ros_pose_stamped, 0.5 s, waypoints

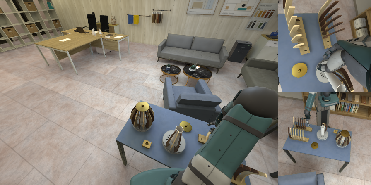R 406 -376 1102, 59 8 -80, -79 -10 -60, 16, tips 16 25 124, 15 69 125, 6 43 74. Base. Camera 24 168 1820, 75 -4 -66, -6 -100 0
pose: {position: {x: 0.4061, y: -0.3757, z: 1.1024}, orientation: {x: -0.711, y: 0.629, z: -0.207, w: 0.238}}
gripper: {position: 0.0162}
thumb: {thumb_x: 0.0156, thumb_y: 0.0251, thumb_z: 0.1245}
index: {index_x: 0.0152, index_y: 0.0691, index_z: 0.1252}
middle: {middle_x: 0.0061, middle_y: 0.0435, middle_z: 0.0740}
base: {forward: 0.0000, left: 0.0000, turn_left: 0.000}

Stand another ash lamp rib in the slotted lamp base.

pose: {position: {x: 0.4183, y: -0.4633, z: 1.0674}, orientation: {x: -0.505, y: 0.804, z: -0.266, w: 0.169}}
gripper: {position: 0.0156}
thumb: {thumb_x: 0.0154, thumb_y: 0.0252, thumb_z: 0.1245}
index: {index_x: 0.0151, index_y: 0.0687, index_z: 0.1251}
middle: {middle_x: 0.0060, middle_y: 0.0436, middle_z: 0.0743}
base: {forward: 0.0000, left: 0.0000, turn_left: -0.001}
